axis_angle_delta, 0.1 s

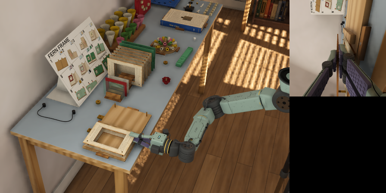R 809 337 40, 100 1 0, 0 -5 -100, 3. Base. Camera 330 1406 1220, 29 -72 -63, -92 -38 1

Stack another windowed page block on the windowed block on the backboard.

position: 0.0 0.0 -0.2; rotation: -1.00 0.02 0.00 2.4; gripper: 0.0
base: 0.0 0.0 0.0
